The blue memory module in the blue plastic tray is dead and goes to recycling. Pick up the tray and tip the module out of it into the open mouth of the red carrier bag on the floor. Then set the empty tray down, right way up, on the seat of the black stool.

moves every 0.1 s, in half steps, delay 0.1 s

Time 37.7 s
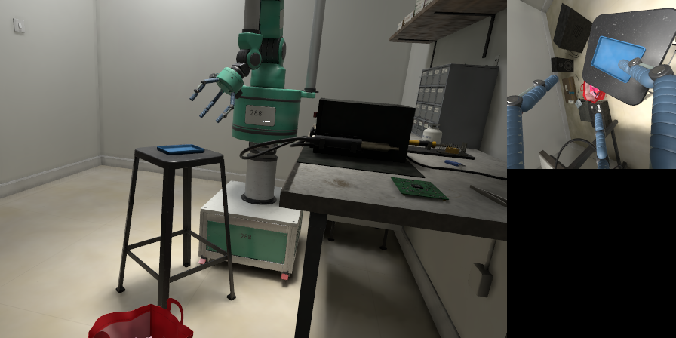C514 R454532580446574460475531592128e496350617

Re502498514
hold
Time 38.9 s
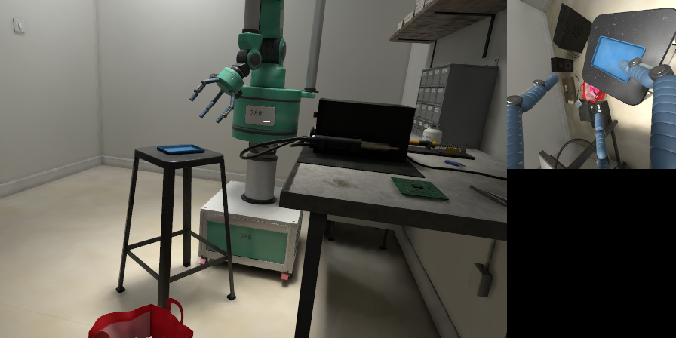C514 R454532580446574460475531592128e497350618

hold
hold
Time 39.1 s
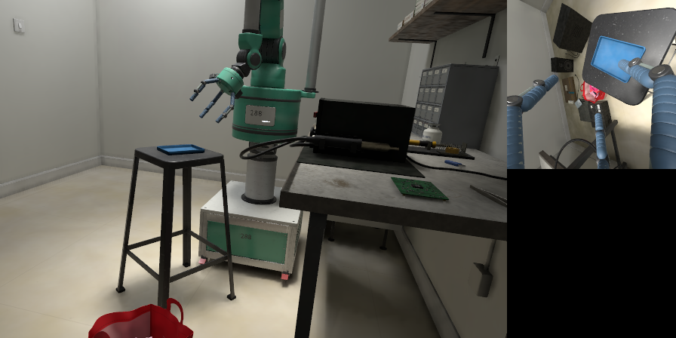C514 R454532580446574460475531592128e497350618

done
